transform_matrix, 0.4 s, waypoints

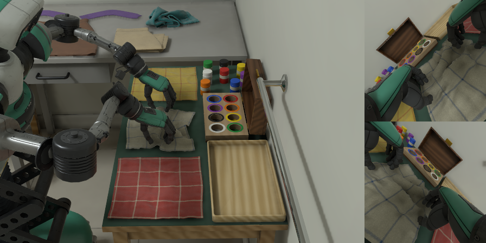R 522 47 27, 8 1 -100, 96 26 8, 33, tips 15 23 124, 21 71 125, 4 71 125, -13 71 121, -28 73 109. L 522 225 26, 8 -3 -100, -96 26 -9, 34, tips 15 -22 124, 21 -72 125, 4 -71 125, -13 -72 122, -28 -74 110. Base. Camera 614 -1098 898, -1 82 -58, 100 0 -2
right matrix: -0.258 0.963 0.082 0.522 0.966 0.258 0.014 0.047 -0.008 0.083 -0.997 0.027; gripper: 0.033; thumb: 0.015 0.023 0.124; index: 0.021 0.071 0.125; middle: 0.004 0.071 0.125; ring: -0.013 0.071 0.121; little: -0.028 0.073 0.109
left matrix: -0.262 -0.962 0.080 0.522 -0.965 0.260 -0.035 0.225 0.013 -0.086 -0.996 0.026; gripper: 0.034; thumb: 0.015 -0.022 0.124; index: 0.021 -0.072 0.125; middle: 0.004 -0.071 0.125; ring: -0.013 -0.072 0.122; little: -0.028 -0.074 0.110
base: 0.000 0.000 0.000

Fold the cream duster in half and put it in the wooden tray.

right matrix: -0.258 0.963 0.081 0.519 0.966 0.258 0.014 0.047 -0.008 0.082 -0.997 0.018; gripper: 0.044; thumb: 0.015 0.015 0.124; index: 0.021 0.078 0.125; middle: 0.004 0.077 0.125; ring: -0.013 0.079 0.121; little: -0.028 0.080 0.109
left matrix: -0.262 -0.962 0.079 0.519 -0.965 0.260 -0.035 0.225 0.014 -0.085 -0.996 0.017; gripper: 0.045; thumb: 0.015 -0.016 0.124; index: 0.021 -0.078 0.125; middle: 0.004 -0.078 0.125; ring: -0.013 -0.078 0.122; little: -0.028 -0.080 0.110
